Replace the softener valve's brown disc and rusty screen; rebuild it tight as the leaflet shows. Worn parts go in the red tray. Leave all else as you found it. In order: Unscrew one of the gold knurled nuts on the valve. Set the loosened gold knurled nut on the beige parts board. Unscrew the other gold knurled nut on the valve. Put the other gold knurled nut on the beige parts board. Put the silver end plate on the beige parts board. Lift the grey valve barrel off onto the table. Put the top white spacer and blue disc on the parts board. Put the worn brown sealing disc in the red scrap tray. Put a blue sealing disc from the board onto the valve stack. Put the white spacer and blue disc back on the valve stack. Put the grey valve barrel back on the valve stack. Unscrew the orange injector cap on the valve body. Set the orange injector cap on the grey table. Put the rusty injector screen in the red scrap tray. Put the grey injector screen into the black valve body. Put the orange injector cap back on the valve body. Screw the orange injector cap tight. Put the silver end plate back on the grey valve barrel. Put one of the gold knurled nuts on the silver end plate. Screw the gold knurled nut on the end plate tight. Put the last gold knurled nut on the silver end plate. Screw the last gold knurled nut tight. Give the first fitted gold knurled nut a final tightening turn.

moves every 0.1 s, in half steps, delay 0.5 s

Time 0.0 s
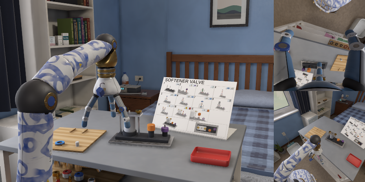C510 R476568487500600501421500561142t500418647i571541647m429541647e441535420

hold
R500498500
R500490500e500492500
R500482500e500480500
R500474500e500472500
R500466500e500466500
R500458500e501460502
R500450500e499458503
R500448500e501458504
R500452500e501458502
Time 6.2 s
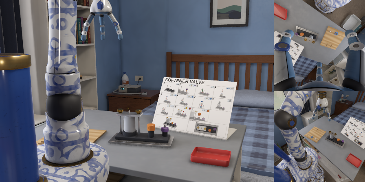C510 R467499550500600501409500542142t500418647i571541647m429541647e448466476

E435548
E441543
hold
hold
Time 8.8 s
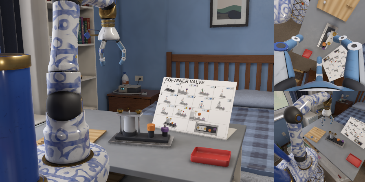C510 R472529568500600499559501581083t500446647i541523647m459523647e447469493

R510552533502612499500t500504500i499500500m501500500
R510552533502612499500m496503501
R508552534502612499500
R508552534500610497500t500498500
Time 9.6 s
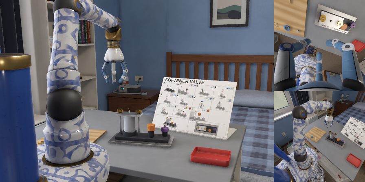C510 R475552583499600499575500434056t500462647i530518646m470518646e442478512

R509548531502568499500
R507538522502546499500
R505526516502528499500
R503512508502514499500
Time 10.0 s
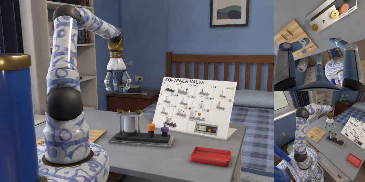C510 R477563590499600499504499400062t500461646i533519647m467519647e438486523

hold
hold
hold
R500510500t500502500i497498500m502498500
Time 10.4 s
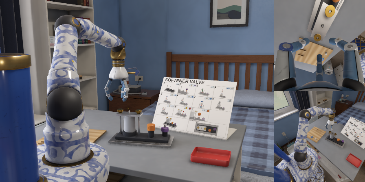C510 R479572596500600499460499408062t500461646i533519647m467520647e437492530

R500524500t500505500i495497500m504497500
R501536502500498500500
R500544503t500505500i495497500m505498500
R498542501t500505500i495497500m505498500
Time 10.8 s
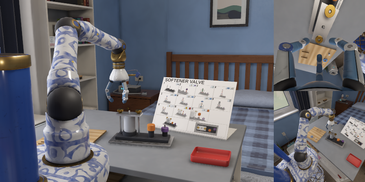C510 R479573597500600500456500410062t500461646i533519647m467520647e437493530

R499534498t500505500i495497500m505498500
R502522499t500505500i495497500m504497500
R500514500t500505500i495497500m504497500
R500508500t500505500i495497500m504497500
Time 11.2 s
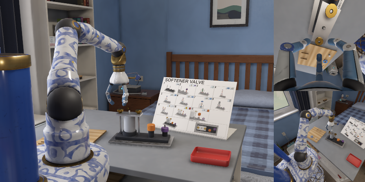C510 R479579597500600500457500410053t500465646i529517647m470517647e437495532

Rt500505500i495497500m504497500
Rt500505500i495497500m505498500
R500500500t500505500i495497500m505498500
Rt500505500i497498500m505498500
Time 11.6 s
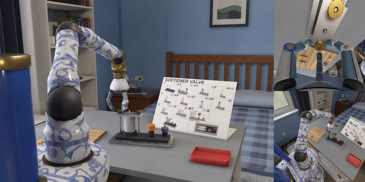C510 R479586597500600500457500410041t500471646i523514647m475515647e437497533

Rt500505500i499499499m501500500
Rt500503499i493496497m505497498
Rt500509496i485491492m514492493
R499500498500492500500t500511494i481489490m517490491
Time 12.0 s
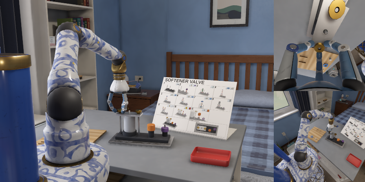C510 R479587597500600500457500410029t500477646i518511647m480512647e437497533

R497500500500450500500
R497500500500406500500i483491491m515491492e514490492
R496500501501386502500t500512495i482490491m516492492
R496500501501382502500t500514493i481489489m518491490
R497500500498380501500t500515493i479487487m520490489
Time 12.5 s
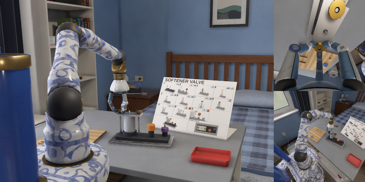C510 R479587597500600500458500409025t500480647i517510647m482511647e437497533

R496498498498378501500t500516492i478486486m521490488
R496500498500380500500
R496500498501380502500
R496498498500380503500
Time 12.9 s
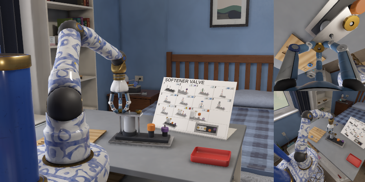C510 R479587597500600500523500403024t500480646i517510647m482509646e442494531

R496498498498380501500
R496500498498380501500
R498500497498378501500
R498498497498380501500
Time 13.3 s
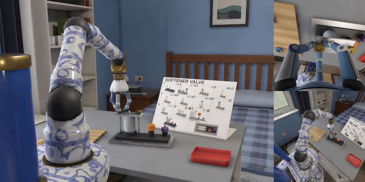C510 R479587597501600500590499457024t500481646i517510647m483510646e448491529

R498500497498380501500
R499500498500380503500
R499498498500380503500
R499498498500380500500
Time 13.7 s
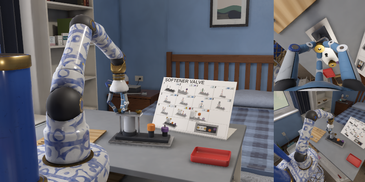C510 R479587597501600500590499543024t500481645i516510647m482511646e454490527

R499500498500380500500t500514493i480485487m523490488
R500500500500380500500
R500498500498380501500
R500498500498380501500
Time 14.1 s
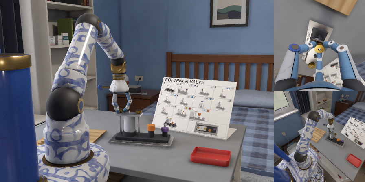C510 R479587597500600500523500597023t500481645i515511646m481510646e460490525

R498500501500380500500t500516493m524492488
R498500501500380500500e522504496
R498498501500382500500
R498500501500382500500
